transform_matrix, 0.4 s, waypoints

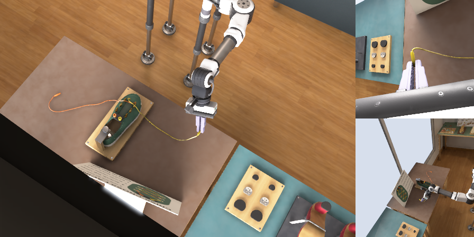R 766 433 192, 50 34 -80, 17 -94 -30, 5. Base. Camera 1322 504 1699, -34 -10 -93, -48 87 8
matrix: 0.852 0.170 0.496 0.766 -0.013 -0.939 0.343 0.433 0.524 -0.299 -0.798 0.192; gripper: 0.005
base: 0.000 0.000 0.000

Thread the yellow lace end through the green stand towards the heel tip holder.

matrix: 0.864 0.356 0.355 0.754 0.261 -0.921 0.289 0.441 0.430 -0.157 -0.889 0.095; gripper: 0.000
